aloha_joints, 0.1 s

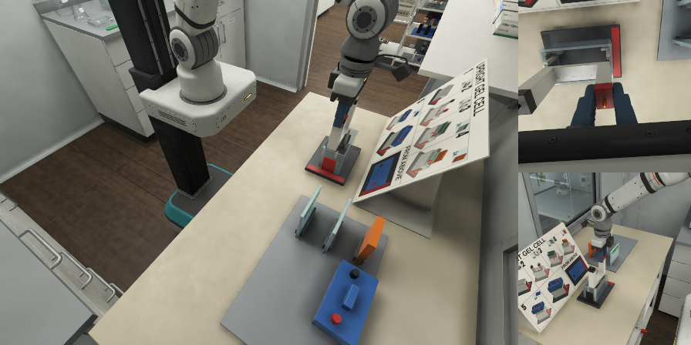R joints 5 20 109 0 50 -5, 544 -47 185, 2 0 -100, -1 -100 0, 20. Torso joints 535. Base. Camera 619 -564 550, -33 56 -76, 86 51 0
[0.095, 0.341, 1.904, -0.003, 0.881, -0.084, 0.18, 0.535, 0.000, 0.000, 0.000]

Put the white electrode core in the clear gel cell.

[0.096, 0.347, 1.909, 0.000, 0.870, -0.087, 0.08, 0.535, 0.000, 0.000, 0.000]
